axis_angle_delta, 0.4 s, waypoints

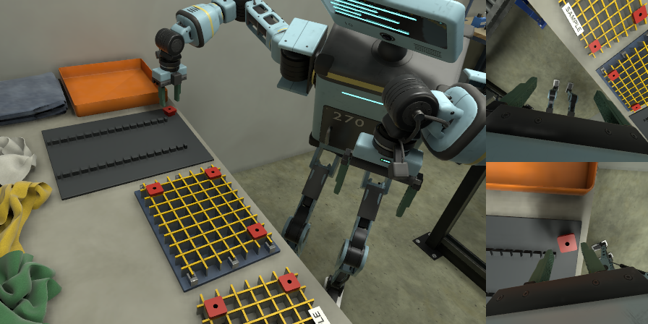R 158 -652 67, 1 -2 -100, -95 31 -1, 52. L 540 59 257, 0 0 -100, 0 -100 0, 110. Base. Camera 1146 19 730, -74 -28 -61, -42 90 10

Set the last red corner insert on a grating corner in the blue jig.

right position: 0.0 0.0 -3.3; rotation: 0.44 0.90 -0.07 0.4
left position: 0.0 0.0 0.0
